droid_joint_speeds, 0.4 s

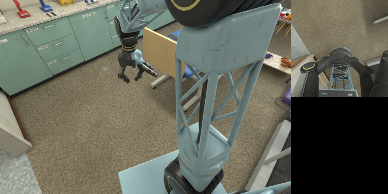R joints -19 9 -15 117 3 54 93, 575 50 1101, 0 0 -100, 0 -100 0, 24, tips 0 -25 176, 30 125 157, 0 22 178, -30 125 157. Torso joints 482. Base. Head -20 50. Camera 13 178 1629, 60 -22 -77, -34 -94 0

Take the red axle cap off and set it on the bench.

[0.00, -0.01, 0.00, 0.00, 0.00, 0.00, 0.01, 0.84, 0.000, 0.000, 0.000, 0.000, 0.000, 0.000, 0.000, 0.000, 0.000, 0.000, 0.000, 0.000, 0.000, 0.250, -0.015, -0.308, 0.00, 0.00]
